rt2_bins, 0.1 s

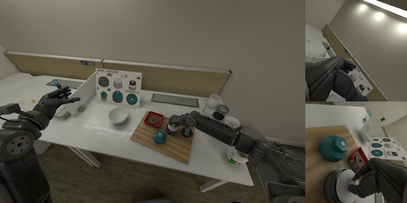R 544 -199 76, 26 -15 -96, 48 88 -1, 3, tips 13 28 104, 14 50 106, 6 37 55, -8 35 49, -18 34 45. L 477 253 459, 67 -73 -11, -73 -68 4, 81, tips 13 10 103, 18 -89 104, 3 -89 105, -11 -90 102, -24 -88 86. Base. Camera 135 -9 718, 72 -8 -69, -11 -99 0

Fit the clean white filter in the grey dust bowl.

0 128 129 125 128 128 128 255 128 128 128 128 128 128 128 128 128 128 128 128 128 128 128 128 128 128 128 128 128 0 128 128 128 128 128 128 128 128 128 128 128 128 128 128 128 128 128 128
